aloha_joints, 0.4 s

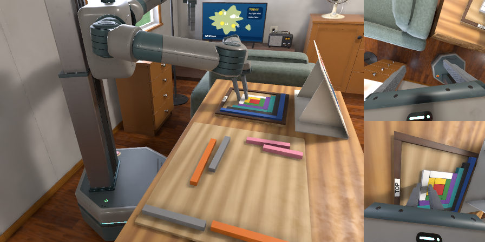R joints 83 22 -94 102 -113 89 17, 631 -76 37, 24 -12 -96, 86 -43 27, 26. L joints 107 68 -78 125 112 -108 62, 433 361 293, 0 0 -100, 0 -100 0, 128. Torso joints 581. Base. Camera 276 -1203 595, 5 86 -51, 100 -7 -3
[1.861, 1.181, -1.364, 2.187, 1.948, -1.886, 1.079, 1.00, 1.449, 0.387, -1.643, 1.773, -1.969, 1.553, 0.305, 0.20, 0.581, 0.000, 0.000, 0.000]

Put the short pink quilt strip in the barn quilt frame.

[1.862, 1.180, -1.363, 2.187, 1.949, -1.886, 1.081, 1.00, 1.477, 0.470, -1.562, 1.774, -1.840, 1.590, 0.373, 0.20, 0.581, 0.000, 0.000, 0.000]
